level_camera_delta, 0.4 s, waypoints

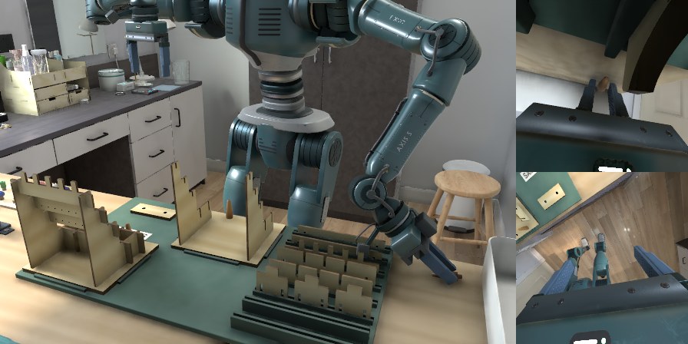R -283 175 1148, 0 100 0, -79 0 61, 110. L 345 471 670, 71 65 -26, 34 1 94, 23. Base. Camera 487, 0 38 93, 100 1 0

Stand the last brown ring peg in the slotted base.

R500500500 L502503499500500500477 B500500500
